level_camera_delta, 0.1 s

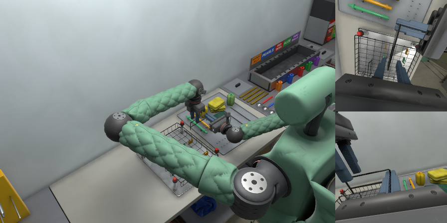R 154 1148 1264, -61 1 79, 79 1 61, 3. L 80 1115 1208, 0 100 -1, 62 -1 -78, 28. Base. Camera 2171, -4 66 75, 100 6 0

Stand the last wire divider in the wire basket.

R501500500500500500497 L524501517501501501500
